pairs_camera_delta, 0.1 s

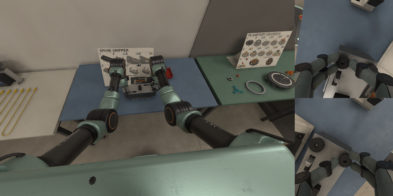R 50 -75 798, 0 54 84, 63 65 -42, 19, tips 0 -18 145, 12 17 146, -12 19 146. L -160 -56 785, 1 54 84, -38 -78 51, 19, tips 0 19 146, 12 -18 146, -12 -18 146. Base. Camera 1529, 0 -54 -84

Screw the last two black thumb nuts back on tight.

R: position x=-1 y=-1 z=-5 rotation rx=+0.0 ry=-14.9 rz=-23.1 grip=+2 thumb thumb_x=+0 thumb_y=-1 thumb_z=+0 index index_x=+0 index_y=+2 index_z=+0 middle middle_x=+0 middle_y=+0 middle_z=+0 | L: position x=+0 y=-2 z=-5 rotation rx=+0.0 ry=-15.2 rz=-23.5 grip=+5 thumb thumb_x=+0 thumb_y=+2 thumb_z=+0 index index_x=+0 index_y=-3 index_z=+0 middle middle_x=+0 middle_y=-2 middle_z=+0 | base forward=+0 left=+0 turn_left=+0.0
